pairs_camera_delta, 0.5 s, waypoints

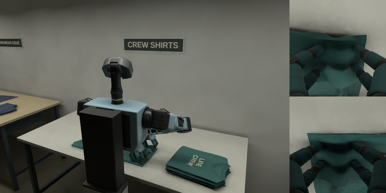R -45 440 1438, 1 95 30, -89 -12 43, 46, tips 18 -32 131, 19 30 131, -19 31 131, -19 -30 131. L 40 391 1592, 1 95 30, 89 13 -43, 46, tips 19 32 131, 19 -30 131, -19 -29 131, -19 31 131. Base. Camera 865, -2 -95 -30

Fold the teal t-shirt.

R: position x=+0 y=+4 z=+2 rotation rx=+0.0 ry=-0.5 rz=-0.4 grip=-46 thumb thumb_x=+0 thumb_y=+30 thumb_z=-10 index index_x=+0 index_y=-41 index_z=-17 middle middle_x=+0 middle_y=-41 middle_z=-17 ring ring_x=+0 ring_y=+41 ring_z=-17 | L: position x=-1 y=+3 z=+2 rotation rx=-0.4 ry=-0.4 rz=-0.2 grip=-46 thumb thumb_x=+0 thumb_y=-29 thumb_z=-10 index index_x=+0 index_y=+41 index_z=-17 middle middle_x=+0 middle_y=+40 middle_z=-17 ring ring_x=+0 ring_y=-41 ring_z=-17 | base forward=+0 left=+0 turn_left=+0.0
